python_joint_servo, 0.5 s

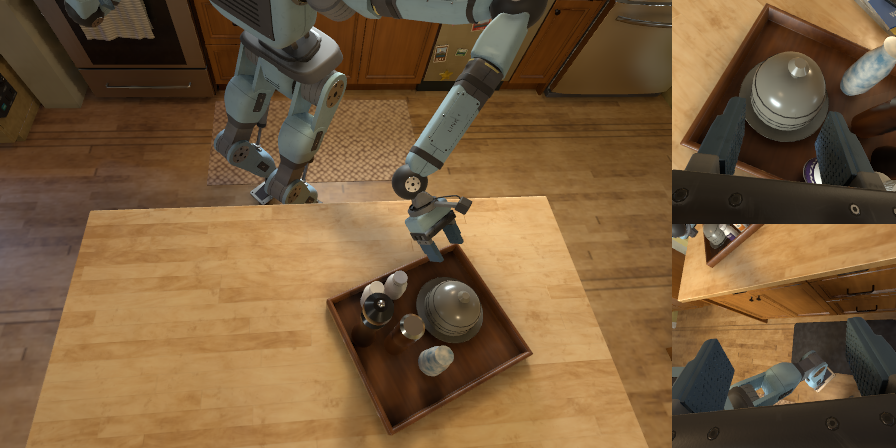R joints 55 20 -33 135 -106 89 42, 402 -38 1361, 20 80 -57, 78 -48 -39, 94. L joints 39 111 -76 109 29 -62 -60, 304 855 1125, 12 82 -56, 99 -14 0, 60. Torso joints 443. Camera 771 866 1879, -40 -27 -88, -65 76 6
right.servo_j([0.952, 0.353, -0.574, 2.362, -1.858, 1.555, 0.740])
right.gripper.move(0.094)
left.servo_j([0.678, 1.945, -1.333, 1.908, 0.510, -1.089, -1.053])
left.gripper.move(0.060)
torso.move(0.443)

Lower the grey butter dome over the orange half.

right.servo_j([0.952, 0.354, -0.572, 2.363, -1.857, 1.555, 0.740])
left.servo_j([0.676, 1.958, -1.333, 1.938, 0.510, -1.105, -1.041])
